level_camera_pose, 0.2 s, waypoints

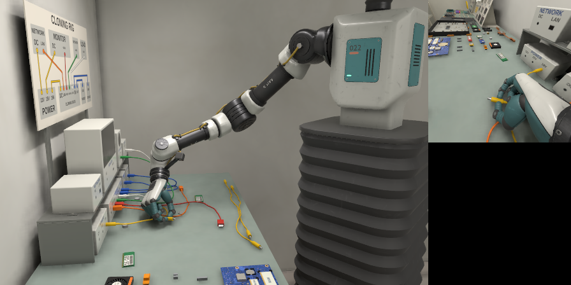R -146 461 984, 43 86 -28, -55 0 -84, 0, tips 17 34 107, 21 53 109, 7 44 64, -10 41 57, -21 41 52. Base. Camera 470, 0 21 98, 100 0 0
R464615496543586472445500416000t500500500i500500500m500500500r500500500l500500500 B500500500

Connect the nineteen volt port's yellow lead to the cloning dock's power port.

R471613492538586466433500426000t500506497i500492496m500501499r499501499l500501499
